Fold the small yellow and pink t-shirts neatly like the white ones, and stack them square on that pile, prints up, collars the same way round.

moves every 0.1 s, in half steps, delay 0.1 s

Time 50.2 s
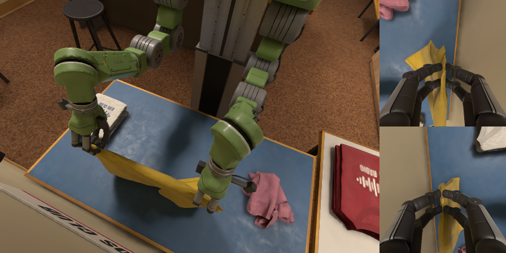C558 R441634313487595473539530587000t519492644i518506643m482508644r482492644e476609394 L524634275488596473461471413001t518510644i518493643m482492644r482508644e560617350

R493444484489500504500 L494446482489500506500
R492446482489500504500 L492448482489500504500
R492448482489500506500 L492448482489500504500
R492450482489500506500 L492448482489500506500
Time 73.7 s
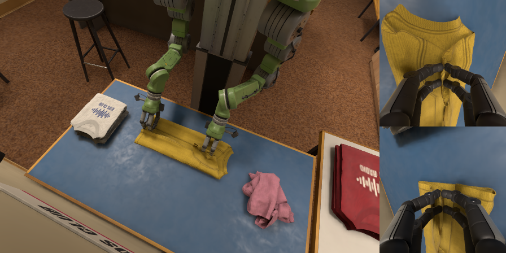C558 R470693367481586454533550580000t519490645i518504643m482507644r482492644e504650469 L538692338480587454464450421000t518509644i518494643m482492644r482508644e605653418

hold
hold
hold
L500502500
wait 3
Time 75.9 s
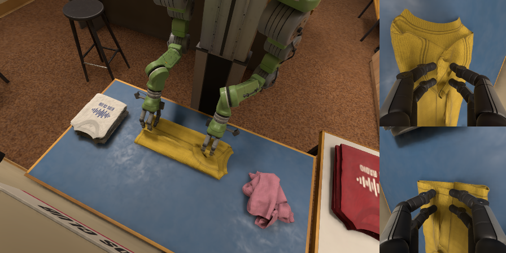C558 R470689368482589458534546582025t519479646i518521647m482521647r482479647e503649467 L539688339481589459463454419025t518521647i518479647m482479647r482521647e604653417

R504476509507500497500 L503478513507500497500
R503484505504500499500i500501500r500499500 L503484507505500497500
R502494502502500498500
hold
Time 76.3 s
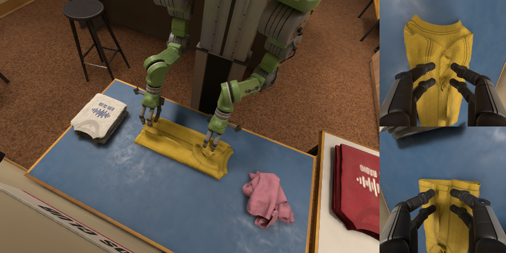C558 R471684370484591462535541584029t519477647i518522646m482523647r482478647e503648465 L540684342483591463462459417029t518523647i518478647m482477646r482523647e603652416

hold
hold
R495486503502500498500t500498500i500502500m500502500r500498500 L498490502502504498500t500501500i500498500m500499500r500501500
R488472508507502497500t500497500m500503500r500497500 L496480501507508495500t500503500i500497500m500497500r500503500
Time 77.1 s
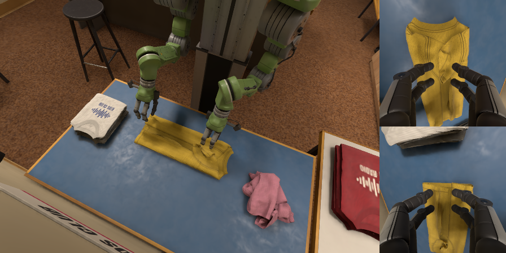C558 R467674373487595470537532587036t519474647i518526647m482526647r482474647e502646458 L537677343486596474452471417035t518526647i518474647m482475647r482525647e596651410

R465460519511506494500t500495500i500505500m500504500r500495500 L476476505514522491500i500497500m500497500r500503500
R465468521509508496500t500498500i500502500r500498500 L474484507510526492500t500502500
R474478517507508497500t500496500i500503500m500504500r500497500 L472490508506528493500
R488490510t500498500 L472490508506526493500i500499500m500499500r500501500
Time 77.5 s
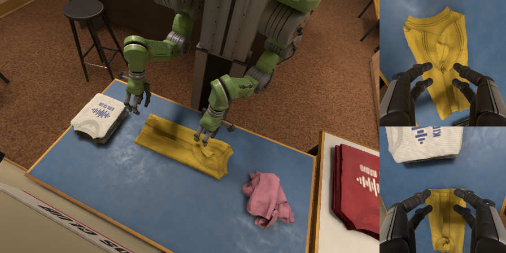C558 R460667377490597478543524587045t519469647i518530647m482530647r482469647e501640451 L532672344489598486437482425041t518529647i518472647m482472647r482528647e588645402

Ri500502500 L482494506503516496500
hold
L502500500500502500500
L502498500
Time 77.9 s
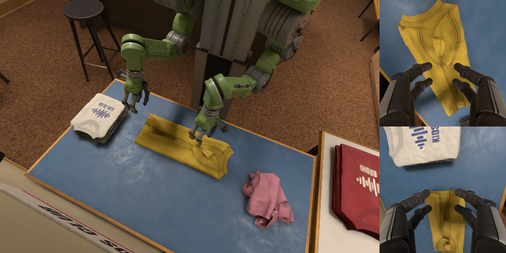C558 R459666378490597480544523587049t519468647i518532647m482532647r482468647e501639450 L529671345491599488429485431042t518529647i518471647m482471647r482529647e586643399

hold
R500498500
R498498498 L498500498 B499500500
R497500495 L497500495 B497500500
R498500491 L496500491 B495500500
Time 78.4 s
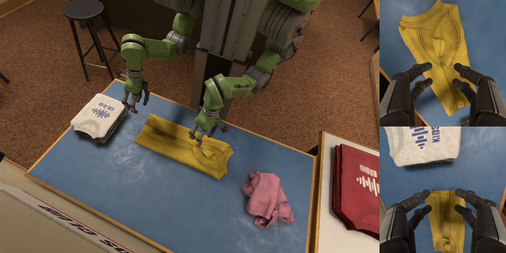C558 R458666378490597479544523587049t519468647i518532647m482532647r482468647e501639449 L529671345491599488429485431042t518529647i518471647m482471647r482529647e585643399

R496498491 L496498489 B493500501
R495498487 L493498486 B491500501
R491498484 L491498484 B489500501
R490498481 L490498480 B487500500
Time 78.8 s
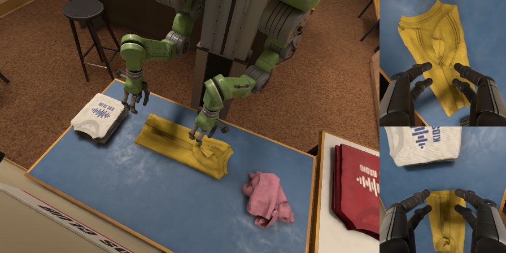C558 R459666377490597480544523587049t519468647i518532647m482533647r482468647e500639449 L529671344491599488429485431042t518529647i518471647m482471647r482529647e585643400

R488498477 L488498477 B486500501
R489498475 L487498475 B485500501
R487498475 L487500475 B485500501
R487500475 L487500473 B484500501
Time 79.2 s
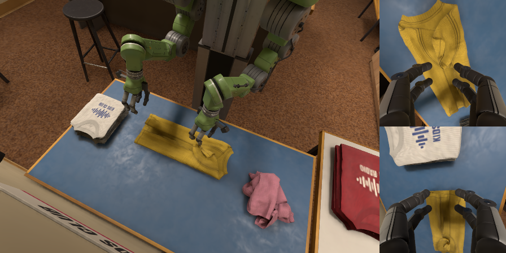C558 R459666377490597480544522587049t519468647i518532647m482533647r482468647e500639450 L529671344491599488429485431042t518529647i518471647m482471647r482529647e583642401

R487500475 L487498473 B484500501
R487498475500502502500 L487498473 B484499501
R487498475 L487498475500502502500 B484499501
R488498477 L487498475 B485500501
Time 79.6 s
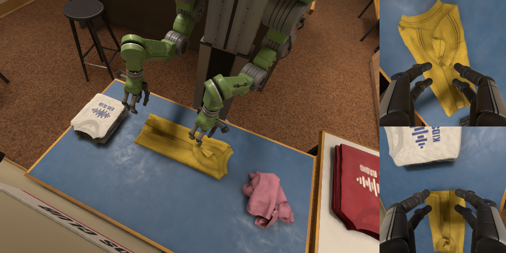C558 R458666378490597480544523587049t519468647i518532647m482533647r482468647e499639450 L529672344491599489429486431042t518529647i518471647m482471647r482529647e582642403

R488498477498500500500 L488498477 B486500501
R490498480 L490498480 B487500500
R492498482 L492500480 B488500500
R493498486 L493498484 B490500501
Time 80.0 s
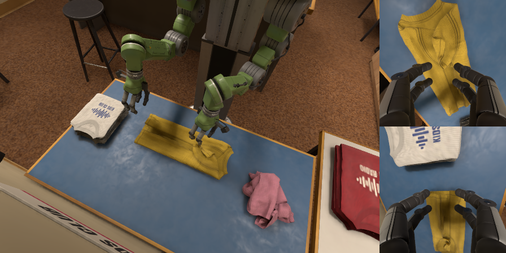C558 R458666378490597479544523587049t519468647i518532647m482533647r482468647e499639451 L529672345490599489429485431042t518529647i518471647m482471647r482529647e581641404

R496500489 L494498489 B492500501
R496498491 L496498491 B494500500
hold
R500498498 L500500498 B499500500
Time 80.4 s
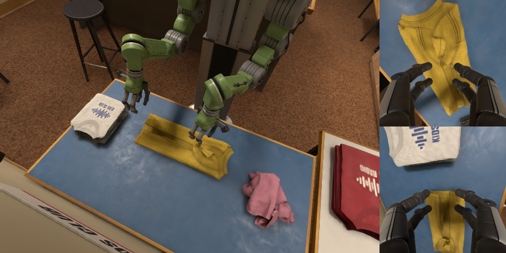C558 R459666378490597479544523587049t519468647i518532647m482533647r482468647e499639451 L529671345490599489429485431042t518529647i518471647m482471647r482529647e581641405

hold
hold
hold
hold
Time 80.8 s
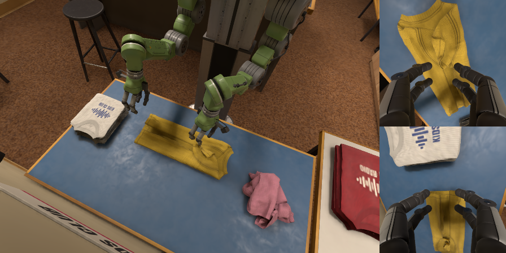C558 R458666378490597479544523587049t519468647i518532647m482533647r482468647e499639451 L529672344490599489429485431042t518529647i518471647m482471647r482529647e581641405

R488496508500506500500 L491498506500506498500
R473494513502512498500 L478498510500514498500
R457492518505518497500 L465500513503520496500
R448490524505524495500 L456502517503526495500
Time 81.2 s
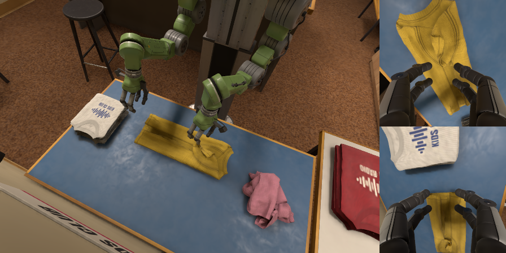C558 R456666379489597480547522585049t519468647i518532647m482533647r482468647e498638451 L527671345491599489426486435042t518529647i518471647m482471647r482529647e580640404

R444488525505526495500 L451502518503530495500
R444488525505526497500 L451502520503530495500t500498500i500502500m500502500r500498500
R448488526505526497500 L451502520503530495500t500499500i500501500m500501500r500499500
R450490524505528495500 L451502518503530495500
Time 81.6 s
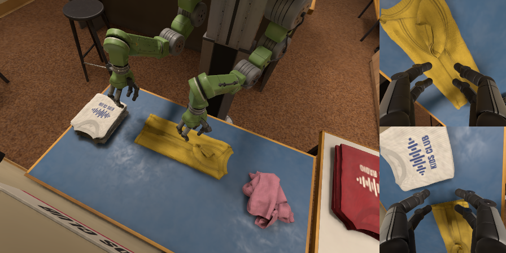C558 R444664384490598486563517576049t519468647i518532647m482533647r482468647e494635448 L516672349494600494413491451041t518529647i518471647m482471647r482529647e574638402

R452492523505528497500 L453502519505530495500
R454492523505526497500 L453504521505528495500
R456494523505526497500e476474489 L453504521503528495500e479494494
R459494522505526495500e489484496 L453504521503530496500e463486492
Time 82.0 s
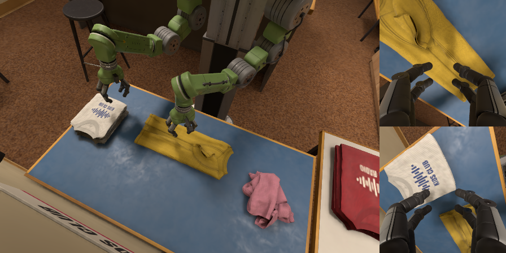C558 R433662389491599491577512562049t519468647i518532647m482533647r482468647e488632445 L506673353498600498404497471040t518528647i518472647m482472647r482528647e566634399

R461496520505526497500 L453504521503530496500
R463498521505526497500 L453506521502530498500
R463498521503524496500 L453506521500530500500
R465498521501524496500 L452506523500530502500
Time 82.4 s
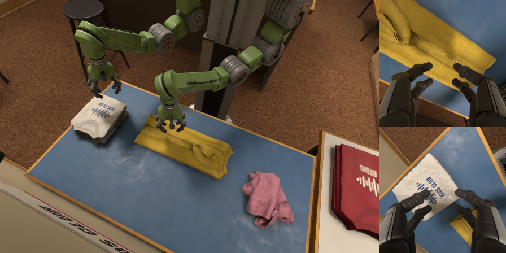C558 R424662394493600496588508547049t519468647i518532647m482533647r482468647e483628443 L495675357501600500400501492040t518528647i518472647m482472647r482528647e558631398

R465498521501524496500 L452508525500530502500
R467498522501524496500 L454510523500530502500
R470496518503522496500 L454512523500530502500
R472496517503522496500 L457514522500530502500
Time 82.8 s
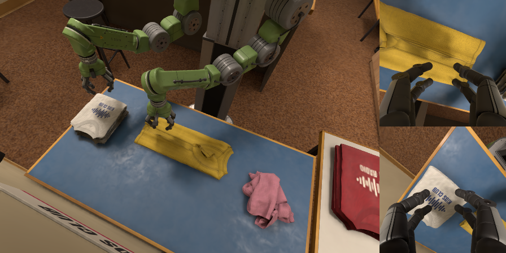C558 R416662398496600498595504530049t519468647i518532647m482533647r482468647e477627442 L484677362501600500401501515040t518528647i518472647m482472647r482528647e551629398

R477498513501524496500 L459516520500530502500
R481498512501524496500 L459520520500528502500
R488498510500518498500 L461530518500520502500
R490496508500512500500 L468538518500512502500
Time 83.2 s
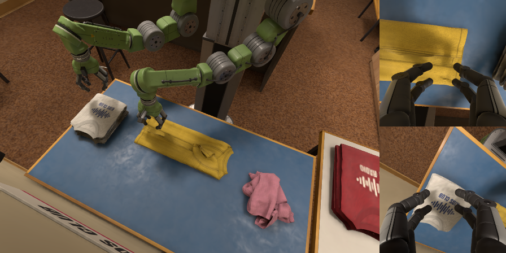C558 R411662401500600500599500514049t519468647i518532647m482533647r482468647e472625441 L475681366501600500407501536040t518528647i518472647m482472647r482528647e544627398

R495496503500508500500 L477542513
R500498502500506500500 L484536509
L492520507
hold
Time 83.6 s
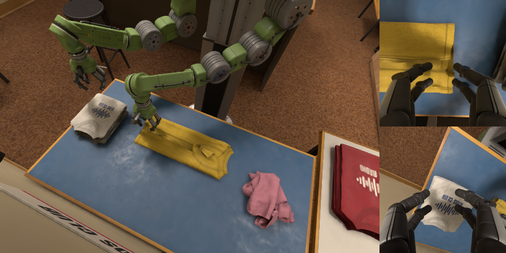C558 R409662402500600500600500506049t519468647i518532647m482533647r482468647e471625441 L468689369501600500409501541040t518528647i518472647m482472647r482528647e540628399

hold
hold
hold
hold
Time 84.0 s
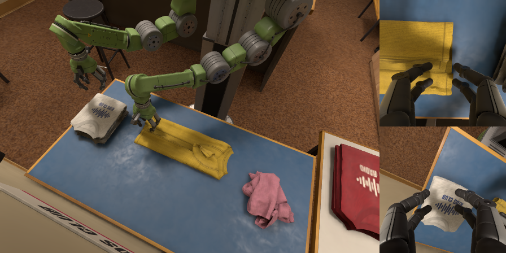C558 R409662402500600500600500506049t519468647i518532647m482533647r482468647e471625441 L468690370500600500409500541040t518528647i518472647m482472647r482528647e540628399

R504496501 L506498501
hold
hold
hold
hold
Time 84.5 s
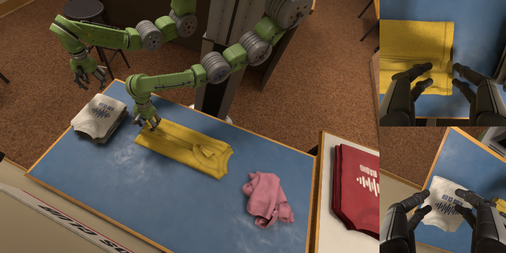C558 R409662402500600500600500506049t519468647i518532647m482533647r482468647e471625441 L469690370500600500409500541040t518528647i518472647m482472647r482528647e540629399

L504502499
L505506497
L507508497500502500500
L507508497
L507510497
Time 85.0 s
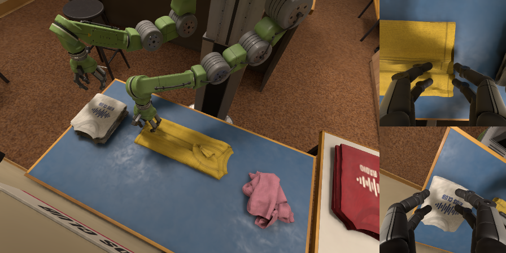C558 R409662402500600500600500506049t519468647i518532647m482533647r482468647e471625441 L469691369500600500409500541040t518528647i518472647m482472647r482528647e541629399

L507508497
hold
L504500499
hold
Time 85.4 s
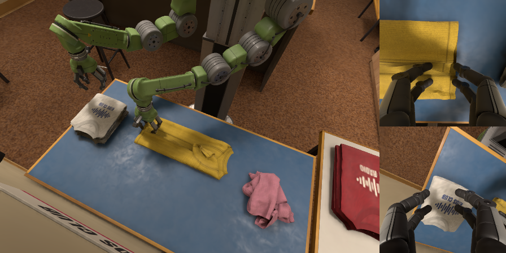C558 R409662402500600500600500506049t519468647i518532647m482533647r482468647e471625441 L470693368500600500409500542040t518528647i518472647m482472647r482528647e541630399

hold
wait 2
L504502503
L504506503
L502508500
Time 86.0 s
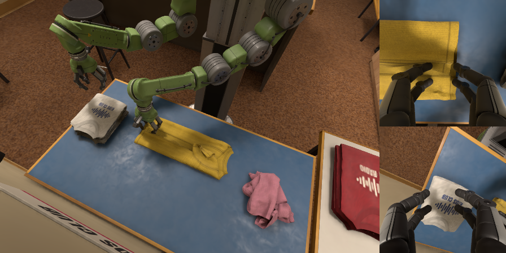C558 R409662402500600500600500506049t519468647i518532647m482533647r482468647e471625441 L470694368500600500409500542040t518528647i518472647m482472647r482528647e541630399

L502506500
L502506500
hold
L504506501
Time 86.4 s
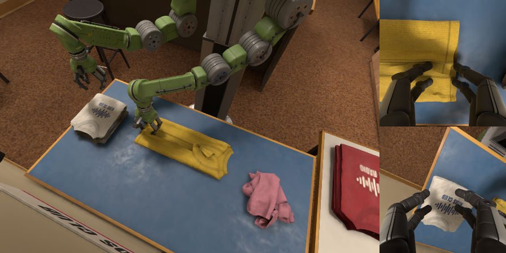C558 R409662402500600500600500506049t519468647i518532647m482533647r482468647e471625441 L470695368500600500409500542040t518528647i518472647m482472647r482528646e541630399

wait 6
Lr500501501
hold
hold
Lt500497499i500503499m500503499r500497499
L506506501t500494498i500509498m500509498r500492498
L508506500t500489497i500516496m500516496r500484496
L508506500t500484495i500523492m500523492r500478492
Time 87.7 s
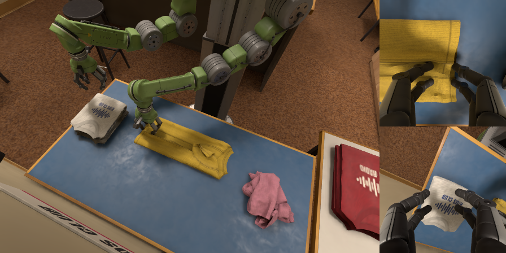C558 R409662402500600500600500506049t519468647i518532647m482533647r482468647e471625441 L470695368500600500409500542031t518524645i518476645m482476645r482523645e541630398

L508504500t500483494i500523491m500523491r500477491
L506502501t500490497i500512496m500512496r500488496
L506502501t500497500i500503501m500504500r500495500
L506504499t500500502i500499503m500500502r500498502
